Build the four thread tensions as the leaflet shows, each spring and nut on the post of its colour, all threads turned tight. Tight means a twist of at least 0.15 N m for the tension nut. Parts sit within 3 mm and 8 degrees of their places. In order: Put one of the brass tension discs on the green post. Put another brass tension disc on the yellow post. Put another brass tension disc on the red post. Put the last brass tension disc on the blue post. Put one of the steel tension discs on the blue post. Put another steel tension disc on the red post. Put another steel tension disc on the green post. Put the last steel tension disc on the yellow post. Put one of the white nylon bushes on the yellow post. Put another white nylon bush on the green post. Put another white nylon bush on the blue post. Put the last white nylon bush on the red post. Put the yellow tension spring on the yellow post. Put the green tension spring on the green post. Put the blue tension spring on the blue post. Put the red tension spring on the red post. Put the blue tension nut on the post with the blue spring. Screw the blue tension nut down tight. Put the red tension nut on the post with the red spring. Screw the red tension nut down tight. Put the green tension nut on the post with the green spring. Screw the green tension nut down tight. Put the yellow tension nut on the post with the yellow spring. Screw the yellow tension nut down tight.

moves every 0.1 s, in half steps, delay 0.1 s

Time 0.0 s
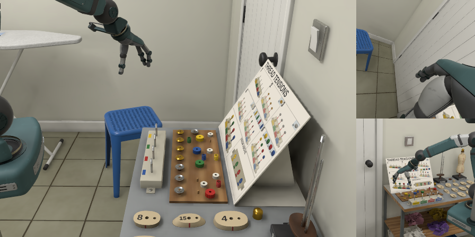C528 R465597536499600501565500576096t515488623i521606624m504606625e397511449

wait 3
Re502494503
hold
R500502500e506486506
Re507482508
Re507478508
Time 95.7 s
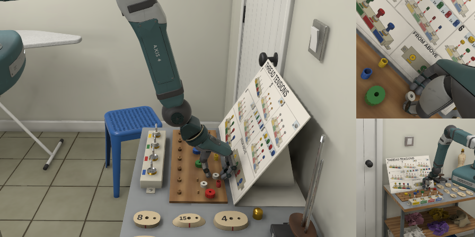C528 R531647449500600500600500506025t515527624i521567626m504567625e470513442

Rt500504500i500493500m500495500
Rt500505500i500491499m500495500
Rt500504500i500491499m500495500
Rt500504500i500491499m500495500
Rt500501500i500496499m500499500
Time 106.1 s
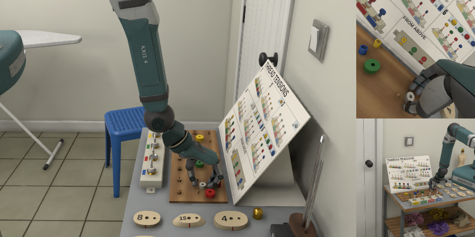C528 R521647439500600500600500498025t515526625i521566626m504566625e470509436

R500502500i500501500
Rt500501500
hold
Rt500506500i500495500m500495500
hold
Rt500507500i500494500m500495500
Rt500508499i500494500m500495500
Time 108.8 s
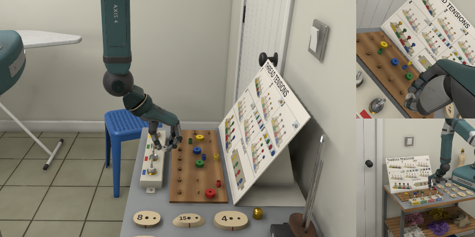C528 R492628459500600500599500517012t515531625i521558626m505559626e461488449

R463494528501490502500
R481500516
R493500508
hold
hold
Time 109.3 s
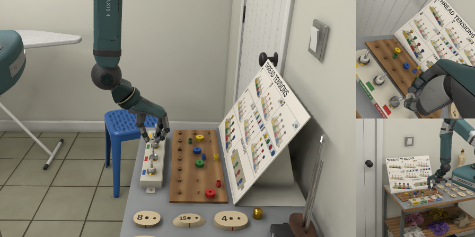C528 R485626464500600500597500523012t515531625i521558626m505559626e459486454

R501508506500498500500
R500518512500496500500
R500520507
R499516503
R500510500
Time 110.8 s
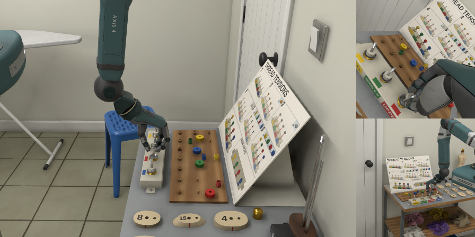C528 R485636466500600500597500525012t515531625i521558626m505559626e463495456

R500520500
R500512500
hold
hold
hold
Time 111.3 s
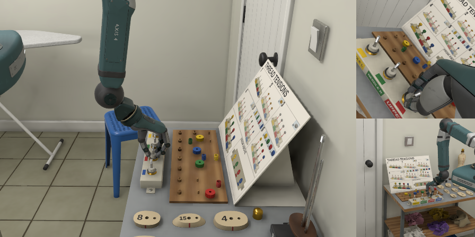C528 R485640466500600500597500525012t515531625i521558626m505559626e465500457

Rt500502500i500498500m500499500
Rt500501500i500499500m500499500
Rt500498500i500502500m500502500
Rt500496500i500505500m500505500
Rt500493499i500511499m500508499
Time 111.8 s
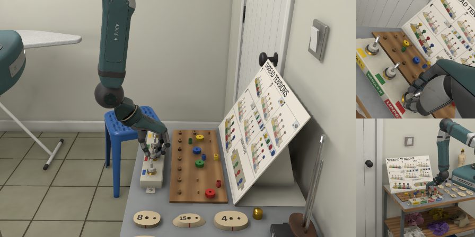C528 R485640466500600500597500525015t515530625i521559626m504560626e465499457

Rt500496499i500508499
Rt501500500m500503500
Ri500500499
R500492500t500502500i500499500
R500476500
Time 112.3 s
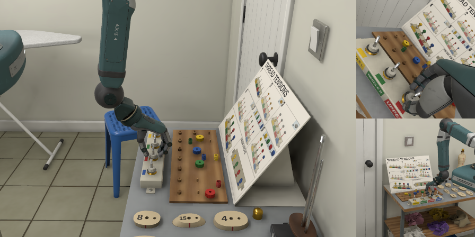C528 R485640466500600500597500525025t515527625i521567625m504567625e465499457

R500452500
R504424500
R529430502500502500500
R569466506
R596500509500504500500
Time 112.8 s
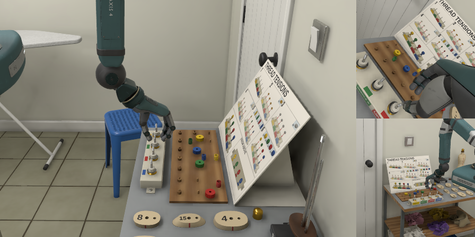C528 R490626466500600500597500524024t515527624i521566625m504567625e459486455

R606518510
R603526510500504500500
R600528509
R598532510
R597534508499502498500
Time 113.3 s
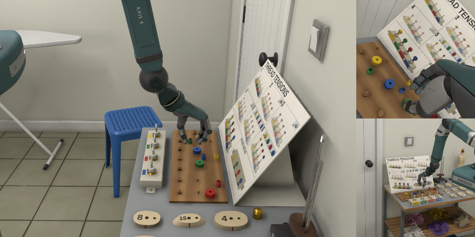C528 R517631469499600500598501521024t515527624i521566625m504567625e463493454

R580530507
R556524505501502497500
R529516502
hold
R502502499
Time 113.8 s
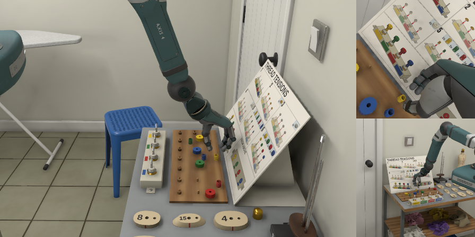C528 R533638471500600500598500520024t515527624i521566625m504567625e467506453

hold
hold
R499512503
R501524506
R500530504
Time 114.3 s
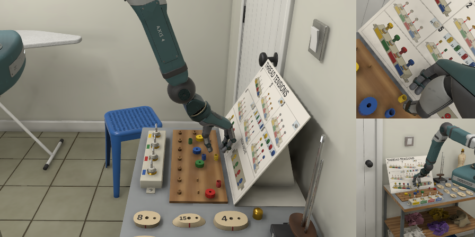C528 R533640471500600500598500520024t515527624i521566625m504567625e468507454

R501530502500500500500
R500522500
R500510500
R500502500
hold
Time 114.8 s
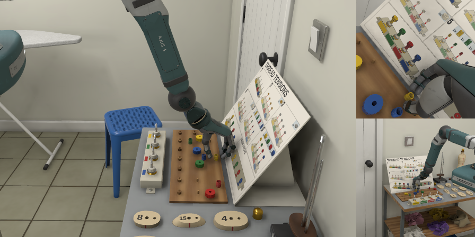C528 R533645471500600500598500520024t515527624i521566625m504567625e469513454

hold
Rt500505500i500495500m500495500
hold
Ri500495500m500494500
Rt500504500i500495500m500494500
Rt500504500i500495500m500495500
Rt500504500i500496500
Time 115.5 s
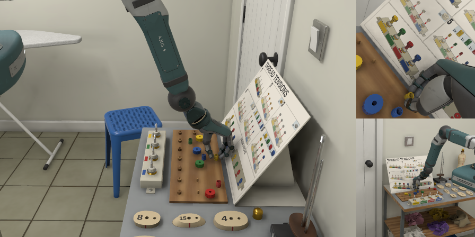C528 R533645471500600500598500520013t515533624i521561626m504560626e469513454

Rt500501499i500498499m500499499
Rt501503499i500497499m500499499
R500492500
R500478500t501505499i500496499m500498500
R484466509500498500500
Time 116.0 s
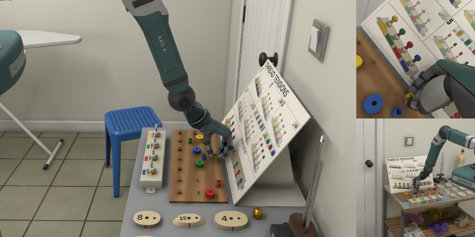C528 R533645471500600500598500520008t515534624i521558626m505556625e469513454

R456458523500492500500
R434456538500490500500t500504499i499496499
R422462545500488500500t500505499
R415468549498486501500i499495498m500499499
R414470550499484503500t501506498m500498499
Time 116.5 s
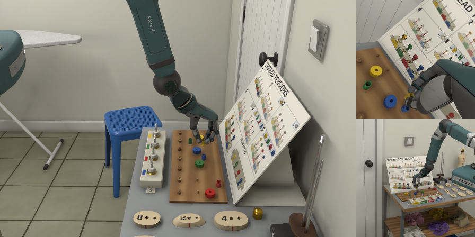C528 R521634478501600500596499527006t515535624i521557626m504555625e464499459

R414472550501484502500
R414474550500484500500
R415476552500482500500
R416478551501482502500
R427484542499484503500
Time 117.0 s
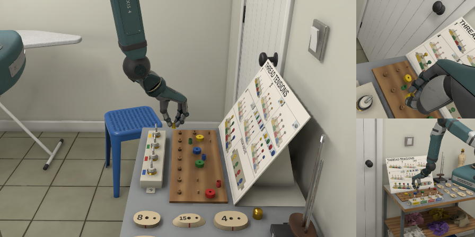C528 R498627491501600500591499541005t515536624i521557625m504555625e456488468

R449492532501488502500
R470498520501494502500
R487500510
hold
hold
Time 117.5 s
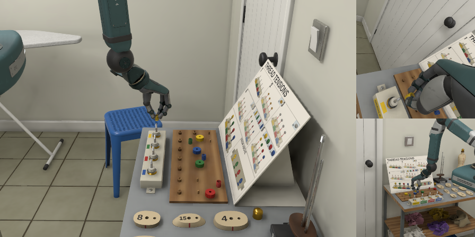C528 R486625498500600500587500549005t515536624i521557625m504555625e451485473

hold
R497510506500498500500
R496518509500496500500
R497518506
R498516501
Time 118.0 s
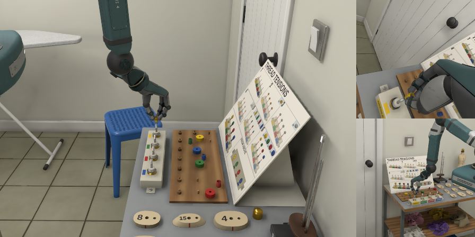C528 R485627499500600500586500551005t515536624i521557625m504555625e451487475

R500512500
R500508500
R500510500
R500512500
R500516500
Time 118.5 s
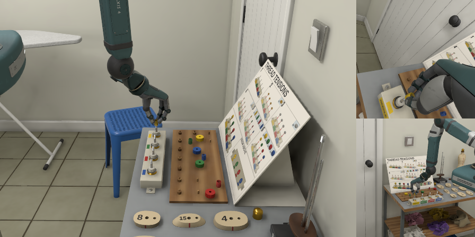C528 R485630499500600500586500551005t515536624i521557625m504555625e453490476

R500520500
R500522500
R500520500
R499516498
R500508500
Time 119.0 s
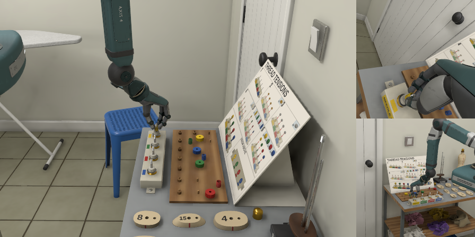C528 R485636499500600500586500551005t515536624i521557625m504555625e454495477

hold
hold
hold
Rt500503500i500498500
Rt500499500i500499500m500499500
Rt500498500i500502500m500502500
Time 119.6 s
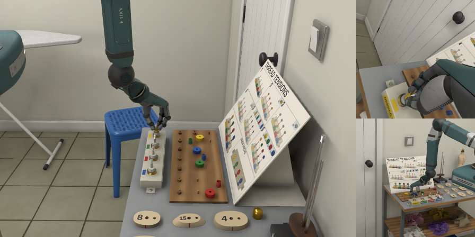C528 R485636500500600500586500551006t515535624i521557625m504555625e455496477

Rt500496500i500504500m500505500
Rt500496500i500505500m500506500
Rt500497500m500506500
hold
Ri500501500m500503501
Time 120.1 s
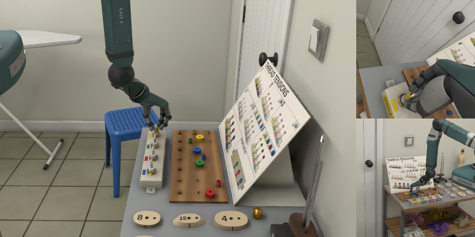C528 R485636500500600500586500551016t515531624i521562625m504560625e455496477

R500494500i500501500
R500482500
R502460499
R503438498
R525442495500504500500
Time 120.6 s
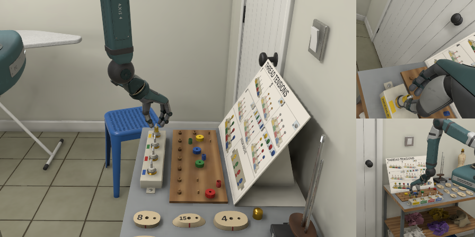C528 R486632500500600500586500551018t515530624i521563625m504563626e453492476

R559472491500510500500
R584504488500512500500
R589524485500512500500
R582536485500510500500
R573542486500508500500
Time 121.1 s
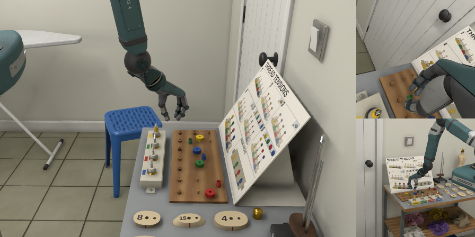C528 R501627497500600500590500544018t515530624i521563626m504563626e455490471

R556542488500506500500
R535534493
R516520495501502497500
R505508497
hold
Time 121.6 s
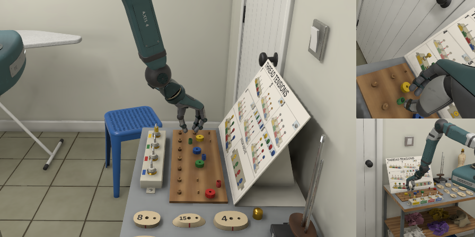C528 R514636495500600500592500539018t515530624i521563626m504563626e461501469

hold
hold
R500516500
R500530500
R500536500
R498534501
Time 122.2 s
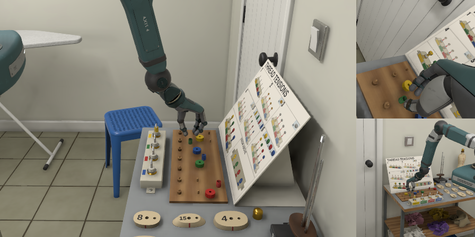C528 R514640495500600500592500539018t515530624i521563626m504563626e462504469

R500522500
R499512498
R500504500
hold
hold
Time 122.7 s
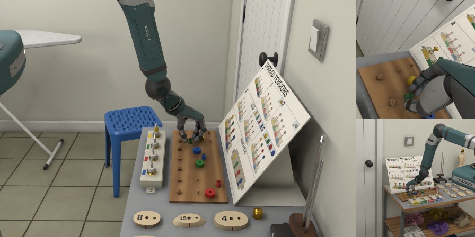C528 R514645495500600500592500539018t515530624i521563626m504563626e463509470

hold
Rt500505500i500495500m500495500
hold
Ri500494500m500494500
Rt500504500
Rt501503499i500497499m500499499
Rt501506498i500496498m500499499
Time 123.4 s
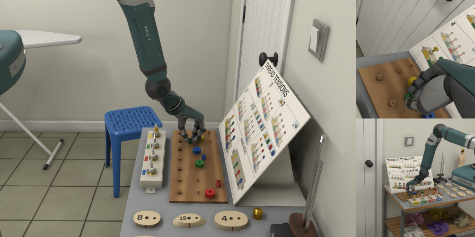C528 R514645495500600500592500539009t515534624i521559626m504557626e463509470

R500492500t501505498
R500478500t501506498i499494498m500498499
R486460492
R460446479t501505499
R435442468m500499500
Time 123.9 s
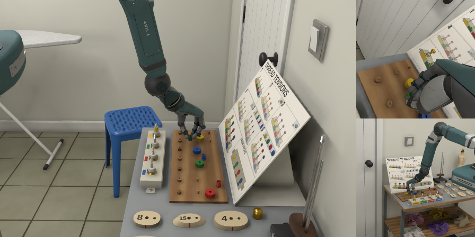C528 R513641495500600500592500539006t515536624i521558625m504556624e462504469

R422448462
R419454459499502503500
R420460458
R431468464
R448482475500502500500
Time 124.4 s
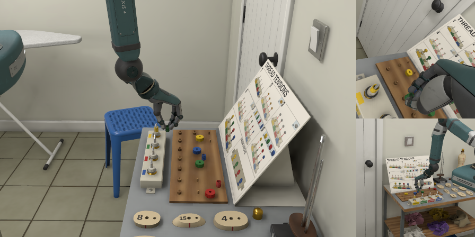C528 R493627485500600500593500538006t515535624i521558625m504555624e456487466

R470494485
R490500494
hold
R500500500
hold
R499504503
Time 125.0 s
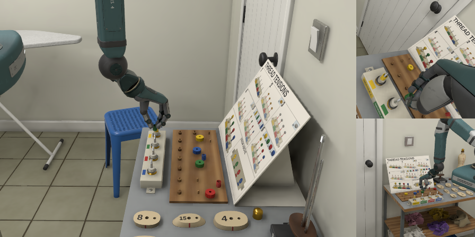C528 R486624481500600500593500537006t515535624i521558625m504555624e454484465

R497514506500498500500
R497520506
R500518504500498500500
R500512500
R500510500
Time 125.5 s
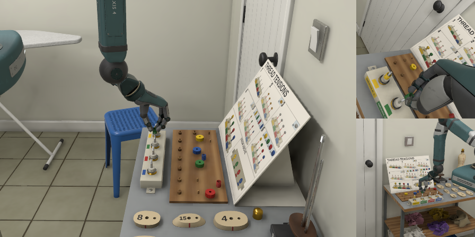C528 R485628482500600500592500539006t515535624i521558625m504555624e456487466

R500508500
R500510500
R500514500
R500520500
R500522500
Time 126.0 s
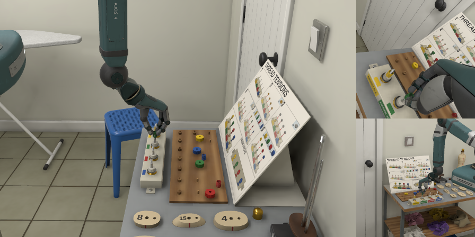C528 R485631482500600500592500539006t515535624i521558625m504555624e457490467

R499522498
R500516500
R500512500
hold
hold
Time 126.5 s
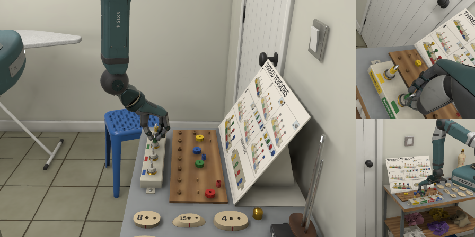C528 R485636482500600500592500539006t515535624i521558625m504555624e459495467

hold
Rt501505499i500496499
Rt500502500i500499500
Rt500499500i500501500m500501500
Rt500497500i500503500m500504500
Rt500495500i500505500m500506500
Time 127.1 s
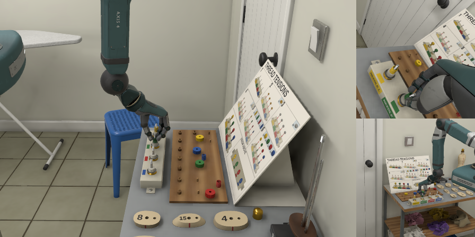C528 R485636482500600500592500539008t514534624i521559626m504556624e459495467

Rt500494500i500506500m500508501
Rt501496500i500504500
hold
R500498500
R500484500m500501500
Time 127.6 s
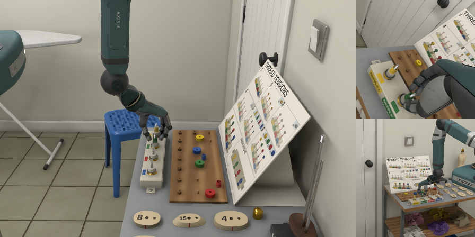C528 R485636482500600500592500539021t515529624i521565626m504564625e459495467

R502464499
R515440494500502500500
R535428489500506500500
R564458479500510500500
R591498473500514500500
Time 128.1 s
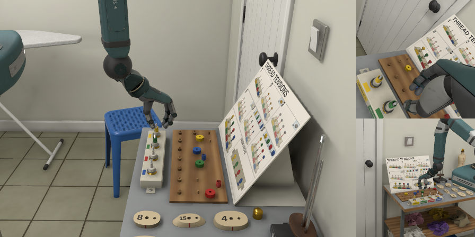C528 R491623481501600500593499536022t515529624i521565626m504565625e455484464

R602528468501514502500
R599542468500514500500
R591548470500512500500
R583552472500510500500
R564544479499506498500
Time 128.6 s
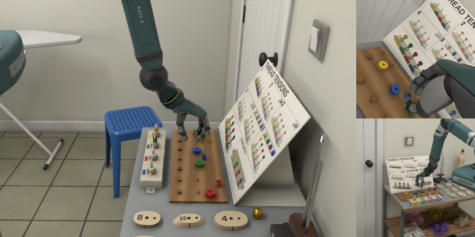C528 R516632473499600500597501524022t515529624i521565626m504565625e462494457

R540532486499504498500
R518516492
hold
hold
hold
R499514503
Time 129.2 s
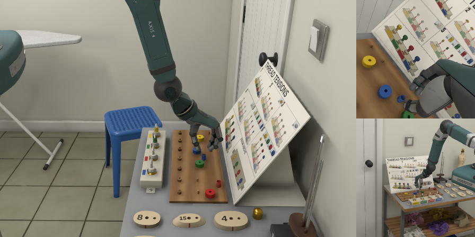C528 R524638471500600500598500521022t515529624i521565626m504565625e466503454

R501530506
R501538506
R499534503
R498522501
R499512498
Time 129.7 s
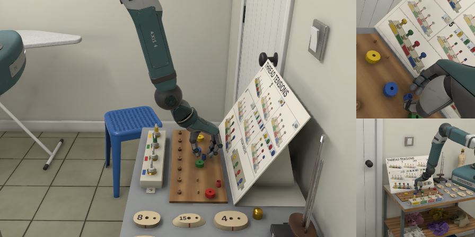C528 R524645472500600500598500522022t515529624i521565626m504565625e468509455

R500504500499500498500
hold
R500500500500500500500
hold
Rt500505500i500494500m500495500
hold
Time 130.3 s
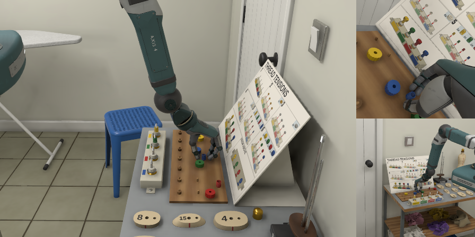C528 R524647472500600500598500522022t515529624i521565626m504565625e468511455

Rt500505500i500494500m500495500
Rt500504500i500495500m500495500
Rt500504500
Rt500502499i500497499m500500499
R500498500t500503498i500497498m500501499
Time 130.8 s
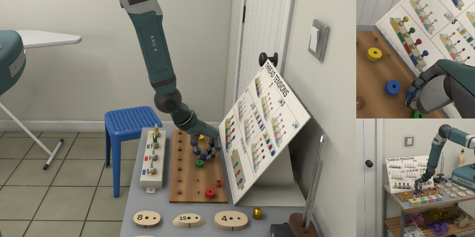C528 R524647472500600500598500522009t515534625i521558626m504557625e468511455

R500484500t500505499i500495499m500499500
R494468497i500496499m500498500
R470456480500502500500
R444452463500504500500m500498499
R426454453500506500500
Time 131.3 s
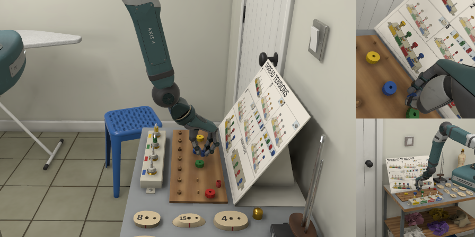C528 R521641470500600500598500521006t515536624i521555625m504557625e467504454

R418460446500508500500t501505498
R414466444501510502500m500498499
R414468444501510502500t501506498i499497499m500497499
R415470445499510503500i499496499
R420474447498510501500
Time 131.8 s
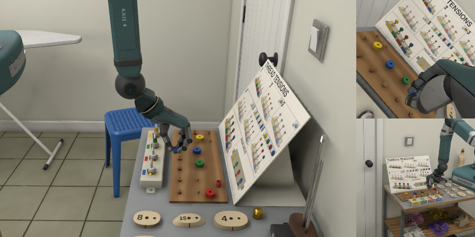C528 R499630456501600500599499513005t515536624i521556625m504557625e462490447

R438484457500510500500
R461494472
R482498485t500505499i500497499
Rt500504499m500498499
hold
